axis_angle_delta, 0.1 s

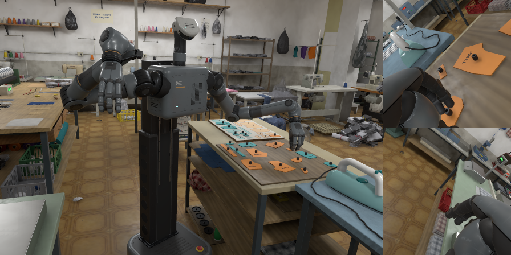R 331 -490 399, 0 0 -100, 82 -57 0, 96, tips 17 -13 122, 29 106 123, 6 107 125, -18 107 121. L 444 505 72, -1 -1 -100, -77 64 0, 28, tips 17 -24 123, 26 -69 124, 6 -69 124, -13 -40 67. Base. Camera 1131 -904 583, -70 65 -28, 67 74 4

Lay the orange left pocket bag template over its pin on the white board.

right position: 0.0 0.0 0.0
left position: 2.9 -0.8 -1.3; rotation: 0.01 -0.15 -0.99 5.0; gripper: 2.8; thumb: 0.0 0.1 0.0; index: 0.0 0.0 0.0; middle: 0.0 0.0 0.0; ring: 0.0 0.0 0.0
base: 0.0 0.0 0.0
